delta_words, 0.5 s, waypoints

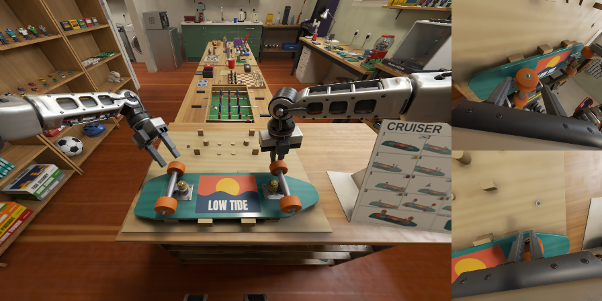R 170 382 333, 15 99 0, 99 -15 1, 12. L -182 361 323, 56 67 -48, 77 -64 -1, 63. Base. Head 0 45. Camera 470, 0 71 71, 100 0 0

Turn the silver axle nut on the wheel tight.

R left 1 tipright 9 close 12 L right 0 tipaway 0 B500500500 E499500
